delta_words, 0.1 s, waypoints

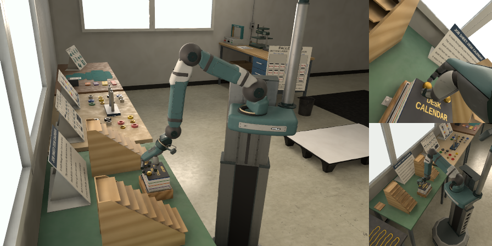R -149 788 1270, 0 100 0, -99 0 -15, 12, tips 17 29 124, 15 67 126, 6 45 70. Base. Camera 1750, 1 38 92, 100 -2 0

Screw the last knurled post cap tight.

R right 0 tipaway 0 open 2t491499500i507501500m500500499 B501500500
